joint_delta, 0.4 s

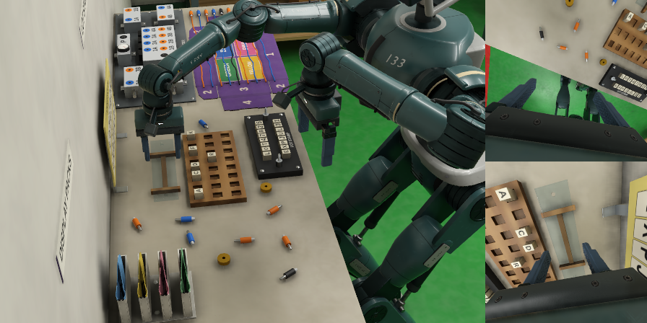R joints 98 6 -113 41 -69 82 -48, 624 -106 62, 1 -1 -100, 98 -18 1, 62. L joints 129 49 -101 115 -59 97 -115, 360 188 239, 0 0 -100, 0 -100 0, 110. Torso joints 289. Base. Camera 830 1209 1083, -23 -75 -62, -95 31 -2

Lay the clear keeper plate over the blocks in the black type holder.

R475498495499490476502510 B500500500
